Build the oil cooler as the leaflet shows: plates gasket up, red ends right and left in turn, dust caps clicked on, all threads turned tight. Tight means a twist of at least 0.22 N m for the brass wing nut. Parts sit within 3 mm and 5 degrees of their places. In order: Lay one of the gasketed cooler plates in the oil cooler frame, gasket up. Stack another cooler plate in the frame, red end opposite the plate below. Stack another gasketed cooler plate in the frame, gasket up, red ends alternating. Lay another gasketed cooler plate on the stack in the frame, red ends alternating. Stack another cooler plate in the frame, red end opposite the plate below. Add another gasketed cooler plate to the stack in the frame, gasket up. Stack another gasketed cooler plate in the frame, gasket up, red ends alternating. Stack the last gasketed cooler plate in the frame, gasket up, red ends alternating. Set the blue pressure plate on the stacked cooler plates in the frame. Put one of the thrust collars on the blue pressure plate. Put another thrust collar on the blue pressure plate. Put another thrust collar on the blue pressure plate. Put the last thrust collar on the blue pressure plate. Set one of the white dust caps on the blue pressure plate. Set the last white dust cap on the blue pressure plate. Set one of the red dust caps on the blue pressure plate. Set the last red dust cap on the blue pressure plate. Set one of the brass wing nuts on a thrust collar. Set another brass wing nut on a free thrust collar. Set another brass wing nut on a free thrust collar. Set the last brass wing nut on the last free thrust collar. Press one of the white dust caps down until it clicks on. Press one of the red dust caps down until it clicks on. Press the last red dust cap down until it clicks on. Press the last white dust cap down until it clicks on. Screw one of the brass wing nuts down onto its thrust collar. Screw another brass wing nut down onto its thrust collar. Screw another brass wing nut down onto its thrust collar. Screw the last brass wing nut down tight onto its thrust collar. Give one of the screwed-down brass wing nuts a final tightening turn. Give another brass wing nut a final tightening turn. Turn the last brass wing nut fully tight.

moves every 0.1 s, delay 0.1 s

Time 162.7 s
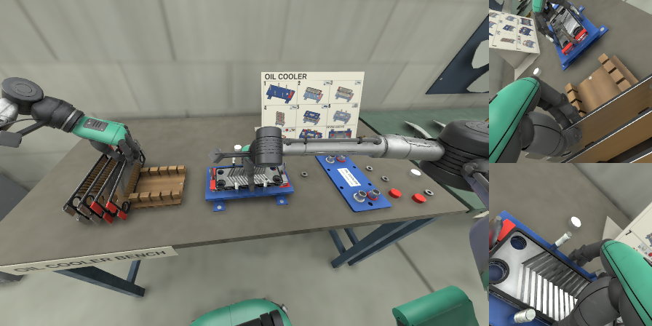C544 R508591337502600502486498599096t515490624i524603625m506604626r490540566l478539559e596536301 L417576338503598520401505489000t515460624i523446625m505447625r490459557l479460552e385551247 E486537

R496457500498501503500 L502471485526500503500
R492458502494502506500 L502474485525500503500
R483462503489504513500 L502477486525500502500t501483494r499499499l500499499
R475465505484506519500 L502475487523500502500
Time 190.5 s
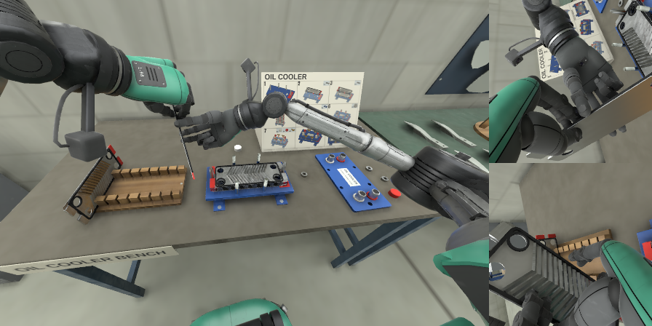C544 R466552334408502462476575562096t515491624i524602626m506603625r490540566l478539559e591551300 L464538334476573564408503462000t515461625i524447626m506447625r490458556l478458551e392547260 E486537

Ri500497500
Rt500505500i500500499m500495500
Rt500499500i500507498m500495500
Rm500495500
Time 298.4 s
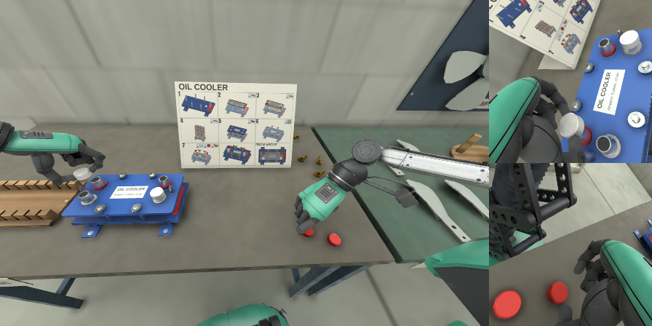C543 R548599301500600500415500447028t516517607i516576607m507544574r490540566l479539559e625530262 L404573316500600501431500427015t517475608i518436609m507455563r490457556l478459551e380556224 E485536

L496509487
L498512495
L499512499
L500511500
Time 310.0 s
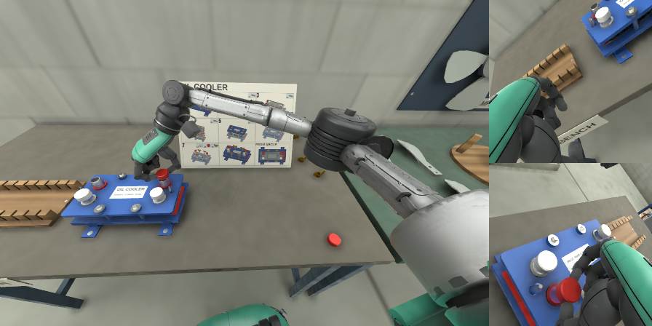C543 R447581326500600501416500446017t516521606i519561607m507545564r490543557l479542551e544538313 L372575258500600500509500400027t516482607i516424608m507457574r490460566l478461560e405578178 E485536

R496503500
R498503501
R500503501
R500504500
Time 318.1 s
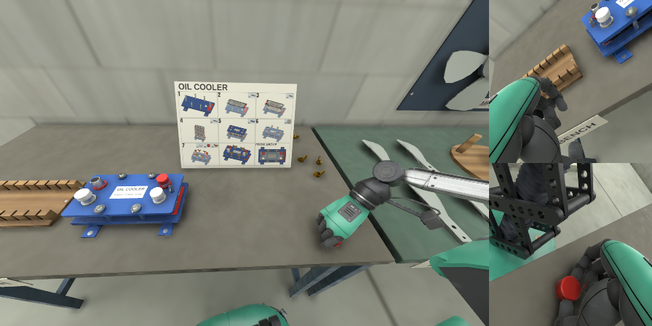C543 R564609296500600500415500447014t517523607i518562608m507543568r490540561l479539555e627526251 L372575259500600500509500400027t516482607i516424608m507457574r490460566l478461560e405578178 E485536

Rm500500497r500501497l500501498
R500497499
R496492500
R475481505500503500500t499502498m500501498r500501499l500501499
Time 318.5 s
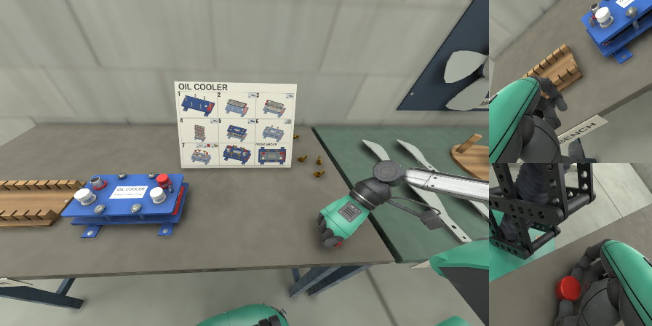C543 R563608295500600500415500447014t517524607i518563608m506544564r490541557l478540552e627526251 L372575258500600500509500400027t516482607i516424608m507457574r490460566l478461560e405578178 E485536

R451472509500507500500t498499498i501494497
R439468511500509500500t498498499r500502499
R437467511500509500500t499500499i501494497
R437467511500509501500t500503499
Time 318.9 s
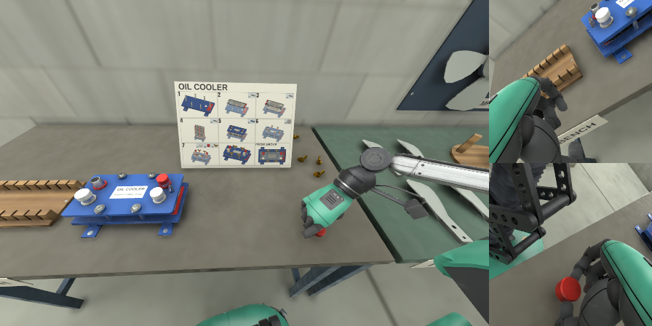C543 R544597299501600500410501455016t516521606i518561607m506545563r490543556l478541551e624530263 L373575258500600500509500400027t516482607i516424608m507457574r490460566l478461560e405578178 E485536

R438468510500509501500t500504499i501494498
R438468510500509501500t500505498i501493497
R438468511501509501500t500505498e466506552
R437470511501509501500i502491495e461501551
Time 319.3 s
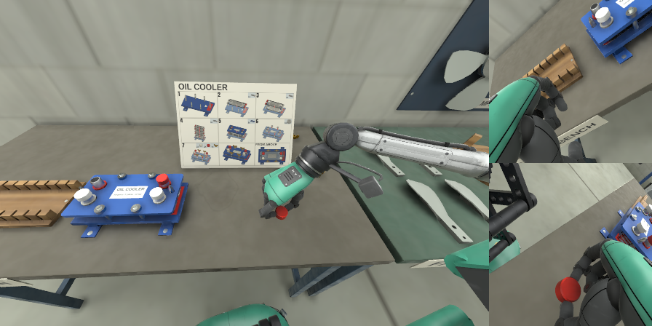C543 R518583304501600499406501467015t516522607i518562608m506545563r490543556l478541551e613535285 L372574258499600500509500400027t516482607i516424608m507457574r490460566l478461560e404578178 E485536

R436474512500509500500e453499550
R434482512500509500500e448499546
R432491512501510501500e444498540
R431498512501510501500e441498534
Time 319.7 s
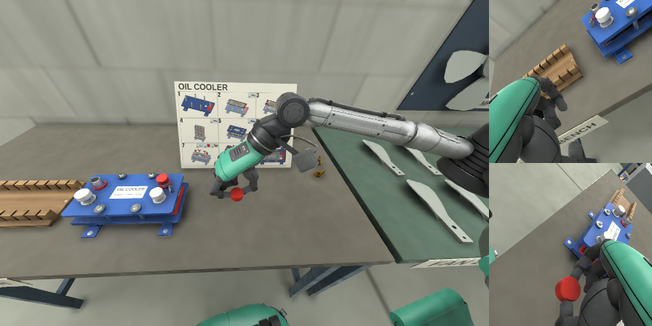C543 R491574309501600499402501480015t516523607i518562608m506545563r490543556l478541551e592535304 L372574258499600500509500400027t516482607i516424608m507457574r490460566l478461560e404578178 E485536

R431499513501510501500e439498527
R430500513501510501500e436497521
R430500513501510501500e435495515
R431502513501510501500e434495509
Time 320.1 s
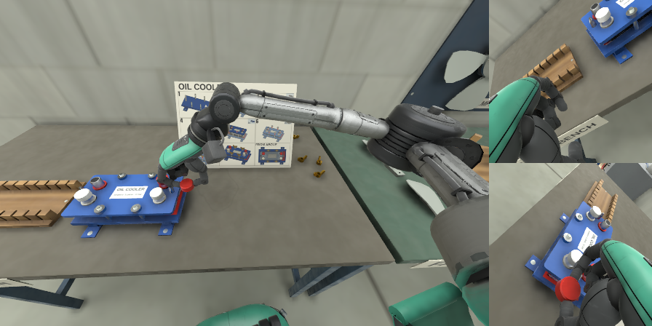C543 R462574314501600499400501494015t516523607i518562608m506545563r490543556l478541551e565533314 L372575258499600500509500400027t516482607i516424608m507457574r490460566l478461560e404578178 E485536

R431501513501511501500e434495502
R431501513501511501500e432495495
R431500513501510501500e432495488
R435501513501509501500e434496482
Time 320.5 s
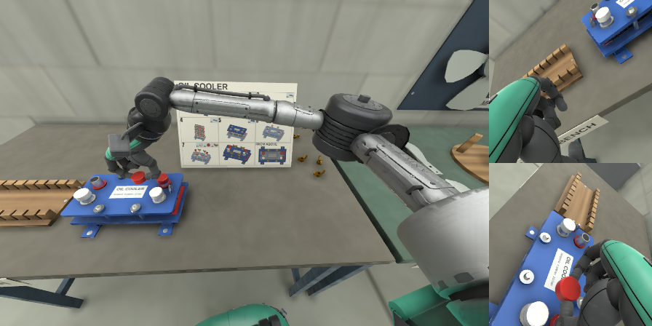C543 R433574319501600499400501508015t516523607i518562608m506545563r490543556l478541551e536531312 L373574258499600500509500400027t516482607i516424608m507457574r490460566l478461560e405578178 E485536

R441501512501509500500
R451501511501508500500
R461502509502506501500i501491496
R475507507502504501500
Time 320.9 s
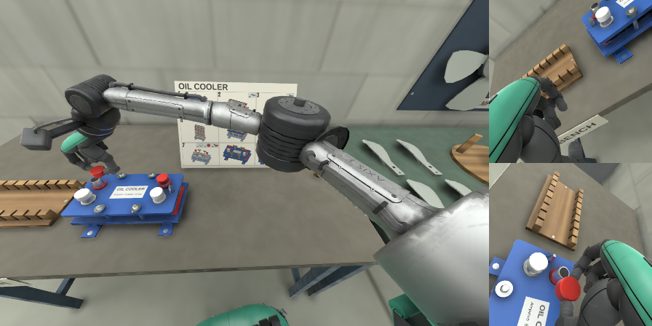C543 R411574323501600498402502519015t516523607i518562608m506545563r490543556l478541551e517530304 L373575258500600500509500400027t516482607i516424608m507457574r490460566l478461560e405578178 E485536

R487511504
R496513504t500503497i502492496m500501500
R499513502t500500498i501495497l500501499
R500511501t500499499i501495498
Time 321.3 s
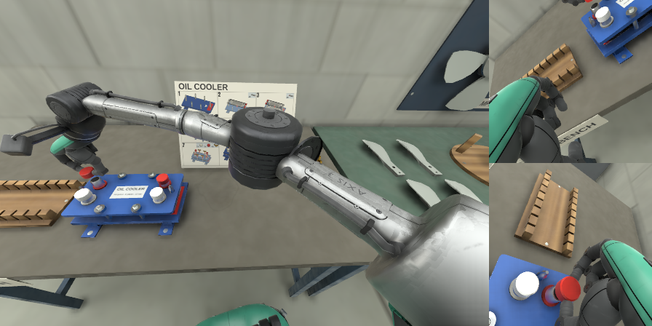C543 R404578325501600500402501522015t516523607i518562608m506545563r490543556l478541551e508533298 L373574258500600500509500400027t516482607i516424608m507457574r490460566l478461560e405578178 E485536

R500507501m500500501r500500501l501500500
R501504501m500499501r500499501l501499501
hold
R501500500
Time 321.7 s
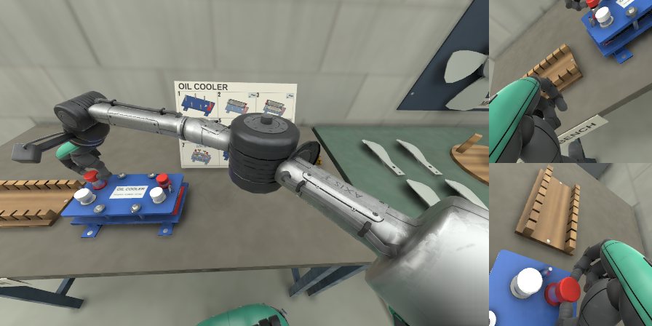C543 R404581325501600500402501522016t516521607i518561608m506545564r490543557l478541551e508534298 L373574258500600500509500400027t516482607i516424608m507457574r490460566l478461560e405578178 E485536

hold
hold
R498500501
R497501502
R497502501
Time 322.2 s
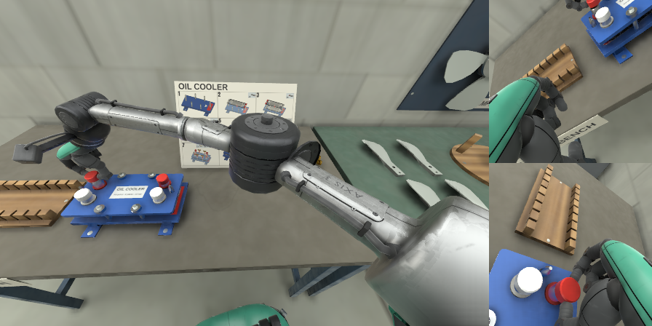C543 R403581325501600500402501522016t516521607i518561608m506544564r490542557l478541552e507534297 L373574258500600500509500400027t516482607i516424608m507457574r490460566l478461560e405578178 E485536

R499503500
R500503500
R500503500
R500504500
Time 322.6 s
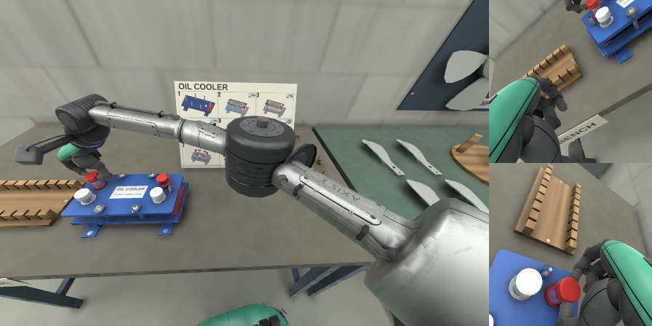C543 R403583325501600500402501522016t516521607i518561608m506544564r490542557l478541552e507534297 L373574258500600500509500400027t516482607i516424608m507457574r490460566l478461560e405578178 E485536

R500504500
hold
R500501500
hold
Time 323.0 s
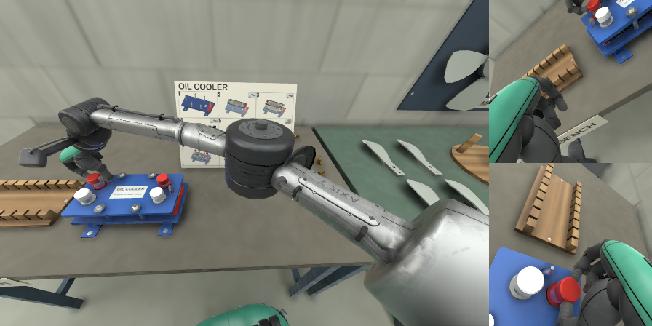C543 R403584325501600500402501522016t516521607i518561608m506544564r490542557l478541552e507535297 L373574258500600500509500400027t516482607i516424608m507457574r490460566l478461560e405578178 E485536

hold
R501502500
R501504500i500498499
Ri500499500
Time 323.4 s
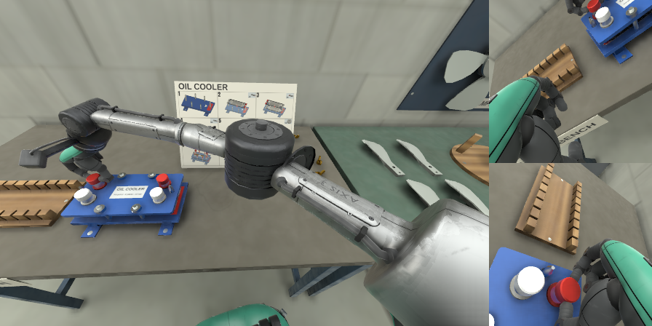C543 R403585325501600500402501522016t516521607i518561608m506544564r490542557l478541552e507536297 L373574258500600500509500400027t516482607i516424608m507457574r490460566l478461560e405578178 E485536

Rt500499500i500501500
Rt500498500i500501500
Rt500497500i500502500
Rt498497500i500502500
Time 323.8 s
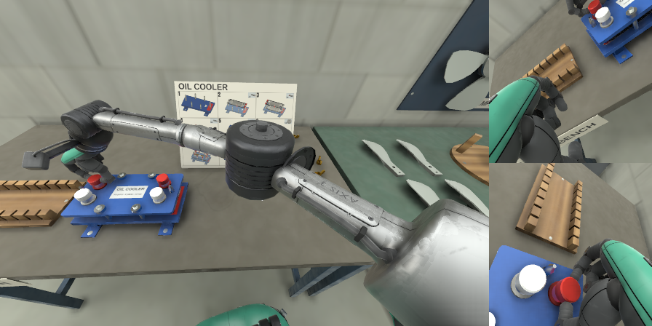C543 R403585325501600500402500522018t516520607i518562608m506544564r490542557l478541552e507536297 L373574258500600500509500400027t516482607i516424608m507457574r490460566l478461560e405578178 E485536

Rt499495502i499507500m500500502r500499501l500500501
Rt499494504i498513500m500499505r500499502l500500503
Rt500497502m500499507r500498506l500499503
Rt501501498m500499507l501498506
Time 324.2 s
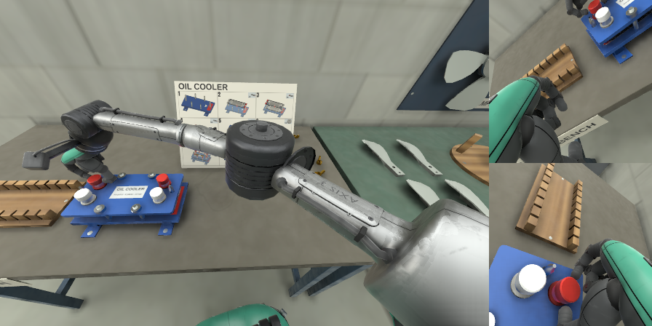C543 R403585325501600500402501522029t515514609i517572608m506544567r490541558l478541553e507536297 L373574258500600500509500400027t516482607i516424608m507457574r490460566l478461560e405578178 E485536

Rt501503497m500500505r500500504
Rt501503497m500500503r500501503l500499504
Rt500502499r500500502l500500502
R500497500m500500501r500500502
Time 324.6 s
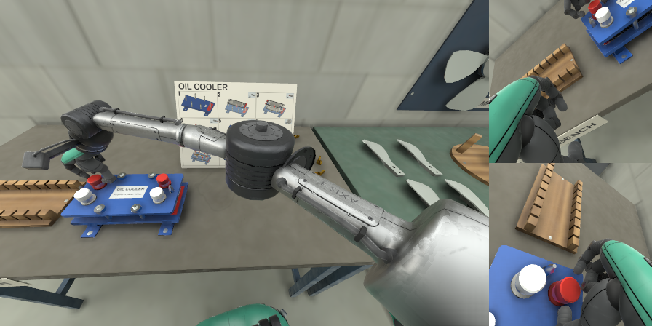C543 R403585325501600500402501522028t516517607i516576608m506543573r490541564l479539559e507536297 L373574258500600500509500400027t516482607i516424608m507457574r490460566l478461560e405578178 E485536

R500494500
R500488500r500500501
R503482500500501500500
R521477504500502500500e527486520
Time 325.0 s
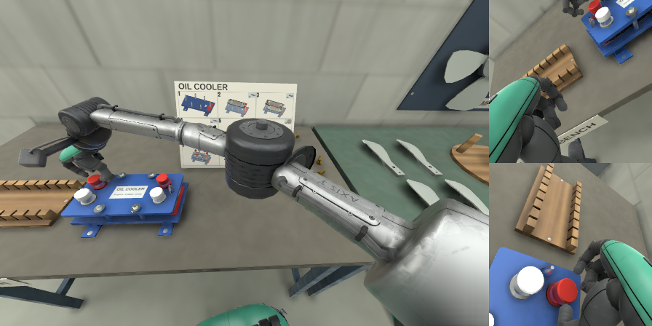C543 R403582325501600500402501522027t516517607i516576608m506543574r490541566l479539559e508534297 L373574258500600500509500400027t516482607i516424608m507457574r490460566l478461560e405578178 E485536

R543475508500503500500t500501500e549485534
R560482511500504500500e565489537
R569491512499504500500i500499500e571496531
R572498513499505500500e572499523
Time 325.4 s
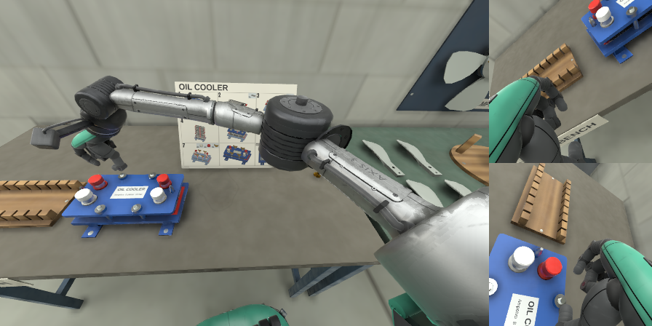C543 R421574329500600501404500527026t516518607i516576608m506543574r490541566l479539559e532529311 L373574258500600500509500400027t516482607i516424608m507457574r490460566l478461560e404578178 E485536

R573499513499505500500e572499514
R573501512499505499500e570501506
R573500512499505499500t500501500e567501499
R573501513499504499500e567502492
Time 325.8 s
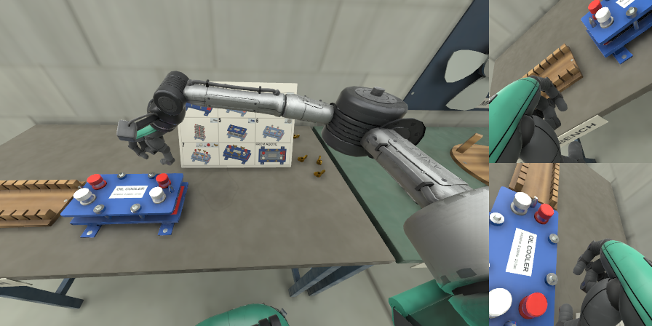C543 R451573334500600501406499534026t516518607i516575608m506543574r490541566l479539559e562529314 L373574258500600500509500400027t516482607i516424608m507457574r490460566l478461560e405578178 E485536

R573501513499504499500t501501500i500499500e566502486
R573501513499505499500e563502480
R573501512499505499500e559502475
R573500512499505499500t500501500e557501469
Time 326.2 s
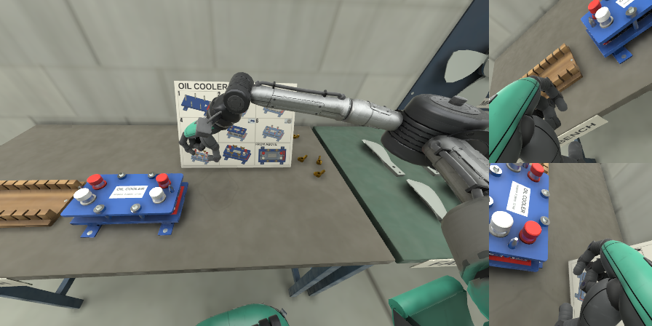C543 R481574339500600500409500540025t516519607i516574608m506543574r490541566l479539559e589530306 L373574258500600500509500400027t516482607i516424608m507457574r490460566l478461560e405578178 E485536

R573501513499505499500i500499500e553502465
R573501513500505499500i501498499e549501461
R573504513500504499500i500499500e541501461
R571509513499504500500i500498499
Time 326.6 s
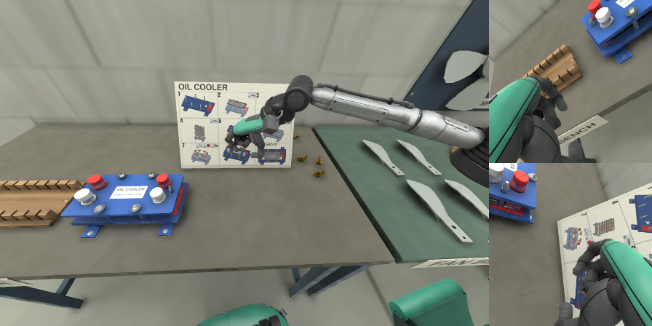C543 R512574344500600501412500547023t516520606i517573608m506543574r490541566l479539559e609531290 L372575258500600500509500400027t516482607i516424608m507457574r490460566l478461560e405578178 E485536

R570515512499505500500i499500500
R568521512500505499500t500501500i500498500
R567525512500504499500i500500501
R566527512500504500500
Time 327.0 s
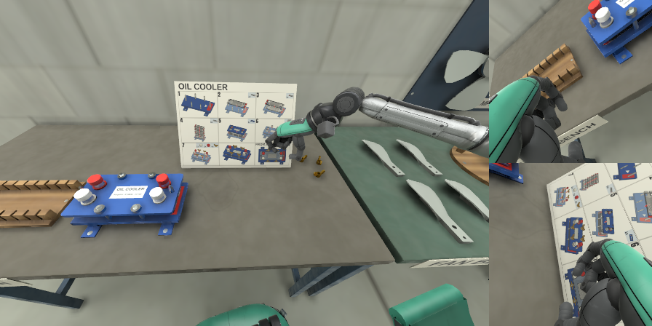C543 R540581349500600500415500553022t516520607i517572608m506543574r490541566l479539559e620532275 L372574258500600500509500400027t516482607i516424608m507457574r490460566l478461560e404578178 E485536

R565528511500505500500i500501500
R560526510500504499500
R553522509500504499500
R537520507
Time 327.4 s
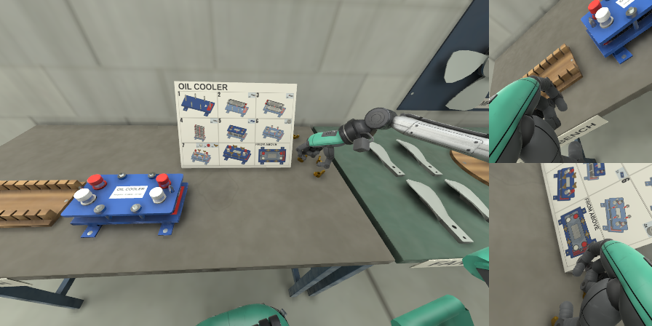C543 R567592353500600500418500558022t516521606i517573608m506543574r490541566l479539559e623531266 L372574258500600500509500400027t516482607i516424608m507457574r490460566l478461560e404578178 E485536

R521519504
R509513502
R503505500500501500500
hold
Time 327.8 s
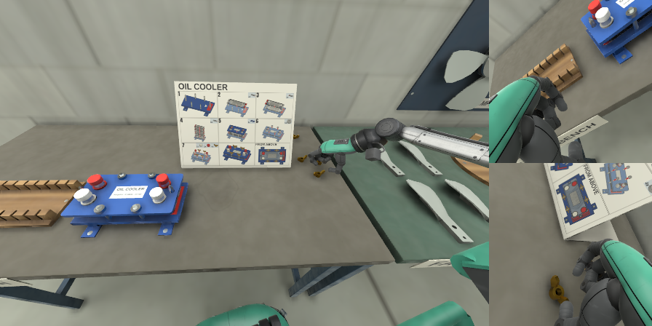C543 R575599354500600500419500559022t516521606i517573608m506543574r490541566l479539559e624531266 L372574258500600500509500400027t516482607i516424608m507457574r490460566l478461560e404578178 E485536

hold
R498512501500498500500
R497524502500497500500
R497526502
